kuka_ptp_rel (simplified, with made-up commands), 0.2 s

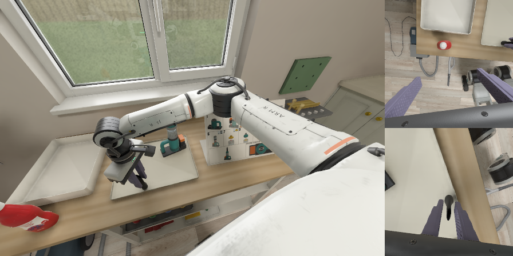R joints 87 7 -100 86 -92 80 32, 430 28 732, 0 -1 -100, -75 66 0, 26. L joints -17 130 31 102 129 -90 29, 397 340 1010, 0 0 -100, 0 -100 0, 128. Torso joints 236. Base. Head -28 43. Camera 143 -39 1211, 64 -35 -68, -48 -88 0

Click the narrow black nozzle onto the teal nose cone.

R: PTP_REL {A1 -0.12, A2 0.01, A3 -0.12, A4 0.04, A5 -0.12, A6 -0.13, A7 0.05}
